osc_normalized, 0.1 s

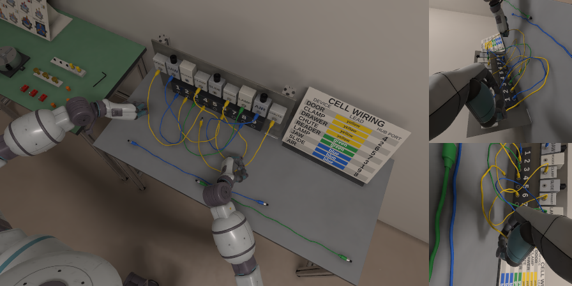R 753 -149 58, 54 -58 -62, 73 68 1, 0, tips 23 49 134, 28 64 136, 9 54 93. L 750 370 209, 78 12 -62, -20 98 -7, 6, tips 24 -39 133, 27 -77 135, 9 -54 92. Base. Camera 300 -236 1279, 37 20 -91, 46 -89 0

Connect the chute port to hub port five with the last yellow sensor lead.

[-0.064, -0.050, 0.069, 0.000, 0.000, 0.000, 1.00, 0.004, 0.009, 0.002, 0.000, 0.000, 0.000, 0.000, 0.000, 0.000, 0.000, 0.000, 0.000, 0.000, 0.000, 0.000, 0.89, 0.000, 0.000, 0.000, 0.000, 0.000, 0.000, 0.000, 0.000, 0.000, 0.000, 0.000, 0.000]
